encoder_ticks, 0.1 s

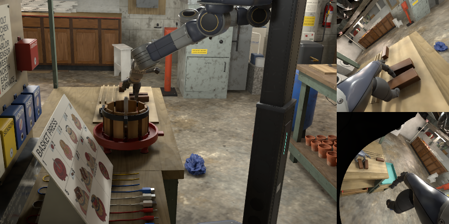R joints -29 83 65 130 -60 -116 -85, 371 -300 351, 0 1 -100, 100 1 0, 68, tips 15 27 124, 21 76 125, 4 145 110, -15 129 112, -32 113 96. L joints 10 59 -92 48 55 -25 17, 627 -31 41, 9 -9 -99, -81 58 -13, 68, tips 15 -25 125, 21 -72 126, 4 -145 110, -15 -129 111, -32 -113 97. Torso joints 729. Base. Camera -520 1415 621, 51 -79 -34, -83 -55 4
1715,2996,2793,3529,1360,733,1085,68,15,27,124,21,76,125,4,145,110,-15,129,112,-32,113,96,2158,2718,1005,2599,2674,1763,2239,68,15,-25,125,21,-72,126,4,-145,110,-15,-129,111,-32,-113,97,729,0,0,2048

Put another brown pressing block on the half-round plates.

1716,2996,2793,3529,1360,733,1085,68,15,27,125,21,76,125,4,145,110,-15,129,112,-32,114,95,2159,2718,1005,2599,2674,1763,2239,48,15,-35,125,21,-63,126,4,-145,110,-15,-129,111,-32,-113,97,729,0,0,2048
